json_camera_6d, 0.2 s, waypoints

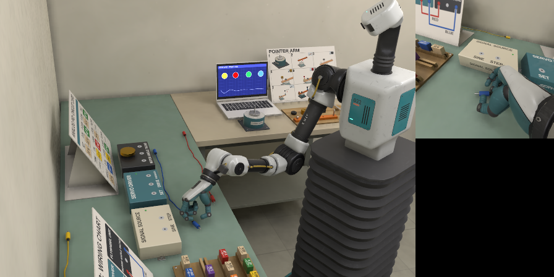R -37 278 1529, 10 99 -1, -96 10 -25, 13, tips 17 27 106, 17 65 107, 6 44 74, -10 40 66, -21 39 59. Base. Camera 977, 4 -89 -46
{"arm": {"position": [-0.037, 0.278, 1.529], "rotation": [0.250, -0.035, -0.968, -0.963, 0.095, -0.253], "gripper": 0.013, "thumb": [0.017, 0.027, 0.106], "index": [0.017, 0.065, 0.107], "middle": [0.006, 0.044, 0.074], "ring": [-0.010, 0.040, 0.066], "little": [-0.021, 0.039, 0.059]}, "base": [0.000, 0.000, 0.000]}

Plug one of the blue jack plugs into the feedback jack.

{"arm": {"position": [-0.041, 0.280, 1.528], "rotation": [0.248, -0.049, -0.968, -0.963, 0.094, -0.252], "gripper": 0.012, "thumb": [0.017, 0.027, 0.106], "index": [0.017, 0.066, 0.108], "middle": [0.006, 0.043, 0.074], "ring": [-0.010, 0.040, 0.066], "little": [-0.020, 0.039, 0.060]}, "base": [0.000, 0.000, 0.000]}
